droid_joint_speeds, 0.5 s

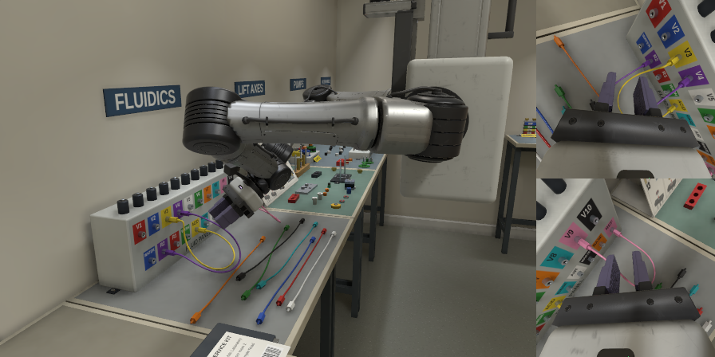R joints 92 27 -113 113 45 -107 -45, 530 -179 176, 55 -58 -60, -73 -68 0, 23. L joints 95 23 -121 118 46 -105 -24, 501 160 160, 61 54 -59, 75 -63 20, 30. Torso joints 403. Base. Camera 52 976 494, 35 -90 -25, -93 -36 -2

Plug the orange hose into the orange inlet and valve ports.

[0.03, -0.55, -0.24, -0.50, 0.81, -0.10, 0.81, 0.62, -0.15, 0.39, -0.06, -0.18, 0.32, -0.15, 0.16, 0.62, 0.000, 0.000, 0.000, 0.000]
